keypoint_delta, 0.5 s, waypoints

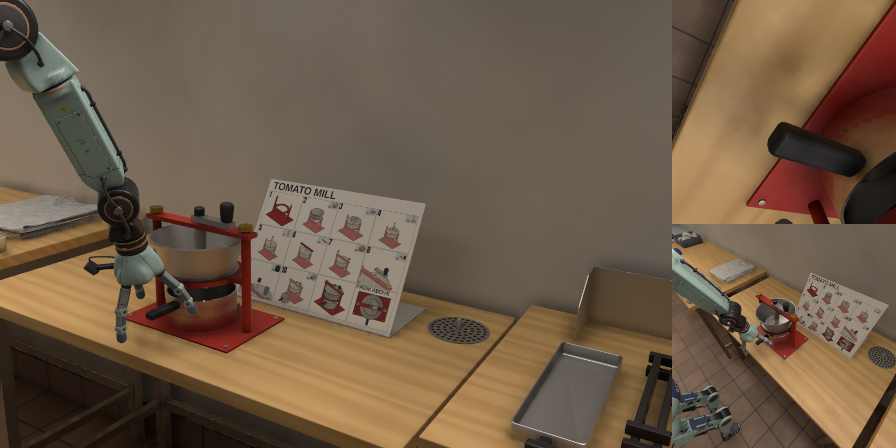R -354 543 1237, 13 96 23, 48 -26 83, 142, tips 0 -82 147, 71 41 147, -71 41 147. Base. Camera 616, 1 27 96, 100 -3 0

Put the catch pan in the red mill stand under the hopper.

R510460440t500500500i500500500m500500500 B500500500
